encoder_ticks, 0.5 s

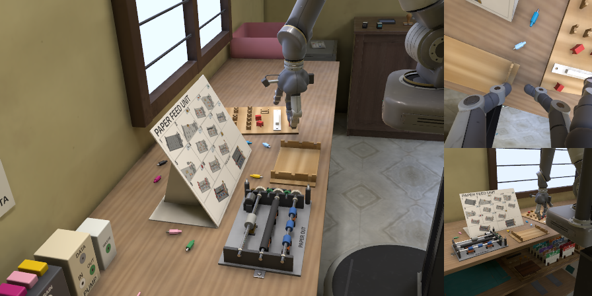R joints -20 23 -23 134 10 29 40, 444 -14 99, 2 -2 -100, 44 -90 3, 25, tips 0 -25 176, 30 125 157, 0 23 178, -30 125 157. Torso joints 782. Base. Camera 147 1275 686, 35 -81 -46, -93 -37 -6
1821,2308,1788,3567,2161,2382,2500,25,0,-25,176,30,125,157,0,23,178,-30,125,157,782,0,0,2048

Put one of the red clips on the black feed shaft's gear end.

1986,2397,1754,3467,2223,2418,2466,25,0,-25,176,30,124,157,0,23,178,-30,124,157,782,0,0,2048
